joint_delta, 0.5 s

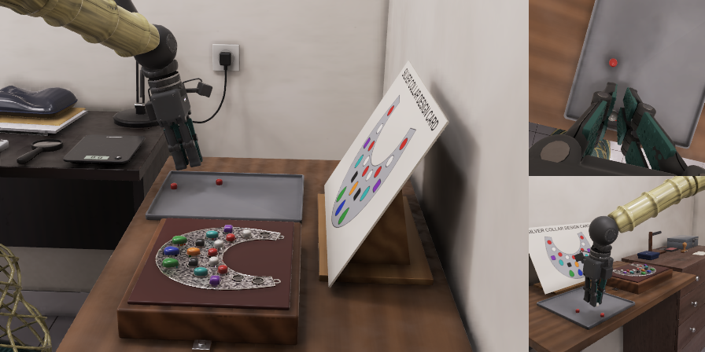R joints 129 26 57 117 -77 -60 72, 664 5 908, 25 4 -97, 16 -99 0, 13. Torso joints 484. Base. Camera 1123 -1291 1380, -21 91 -35, 97 23 1

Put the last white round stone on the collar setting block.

R508613474444516461332495 T499 B500500500
